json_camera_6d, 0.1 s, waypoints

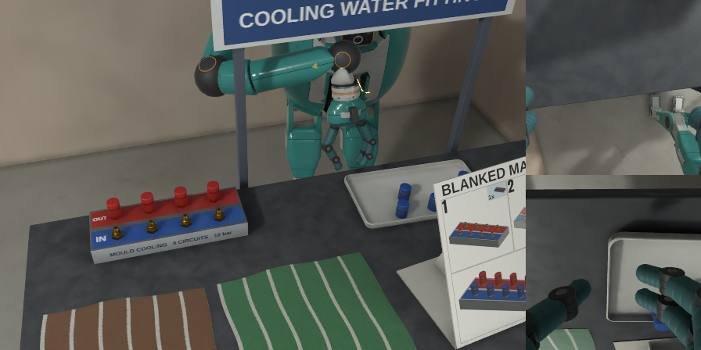R 196 -31 1290, 11 93 34, 96 -19 22, 37, tips 0 -28 146, 12 27 146, -12 26 147. L 727 -263 1258, 1 84 54, -100 5 -5, 126, tips 0 75 145, 12 -74 147, -12 -74 147. Base. Camera 877, -1 -77 -64
{"right": {"position": [0.196, -0.031, 1.290], "rotation": [-0.274, -0.305, 0.912, 0.956, -0.190, 0.224], "gripper": 0.037, "thumb": [0.000, -0.028, 0.146], "index": [0.012, 0.027, 0.146], "middle": [-0.012, 0.026, 0.147]}, "left": {"position": [0.727, -0.263, 1.258], "rotation": [0.066, 0.539, -0.839, -0.998, 0.047, -0.048], "gripper": 0.126, "thumb": [0.000, 0.075, 0.145], "index": [0.012, -0.074, 0.147], "middle": [-0.012, -0.074, 0.147]}, "base": [0.000, 0.000, 0.000]}

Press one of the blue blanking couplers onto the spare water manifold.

{"right": {"position": [0.254, 0.001, 1.249], "rotation": [-0.289, -0.312, 0.905, 0.952, -0.197, 0.236], "gripper": 0.037, "thumb": [0.000, -0.028, 0.146], "index": [0.012, 0.027, 0.146], "middle": [-0.012, 0.026, 0.147]}, "left": {"position": [0.727, -0.263, 1.258], "rotation": [0.066, 0.539, -0.840, -0.998, 0.046, -0.050], "gripper": 0.126, "thumb": [0.000, 0.075, 0.145], "index": [0.012, -0.074, 0.147], "middle": [-0.012, -0.074, 0.147]}, "base": [0.000, 0.000, 0.000]}
